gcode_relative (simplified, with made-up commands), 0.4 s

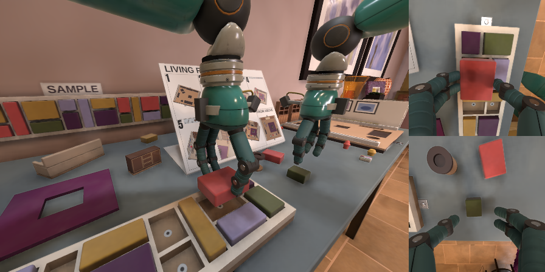R 475 -303 71, 1 -1 -100, 47 -89 1, 57, tips 0 -38 145, 12 37 146, -12 37 146. L 403 -76 79, -5 -4 -100, -92 -39 6, 52, tips 0 35 145, 12 -34 147, -12 -34 146. Base. Camera 197 -14 227, 93 -14 -33, -15 -99 0

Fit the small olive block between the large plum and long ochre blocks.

T1 G91 G1 X0.3 Y5.0 Z-18.4 A0.0 B0.0 C0.0 S48.5
T1 M100 (thumb) 0.0 5.3 0.1
T1 M100 (index) 0.0 -5.3 0.0
T1 M100 (middle) 0.0 -5.3 0.0
T2 G91 G1 X1.5 Y2.4 Z-6.1 A-0.1 B-0.5 C0.0 S37.4
